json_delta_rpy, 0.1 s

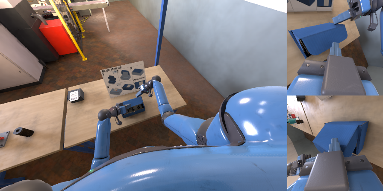R 578 -110 160, 4 71 -70, 11 -70 -70, 0. L 474 -19 204, 42 -67 -61, -54 -73 43, 0. Base. Head -17 56. Camera 97 -21 881, 53 -16 -83, -29 -96 0

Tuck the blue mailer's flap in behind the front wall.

{"right": {"position": {"x": -0.3, "y": 0.3, "z": -0.7}}, "left": {"position": {"x": -2.5, "y": -14.4, "z": -8.4}, "rotation": {"roll": -2.1, "pitch": -1.3, "yaw": 2.2}}}
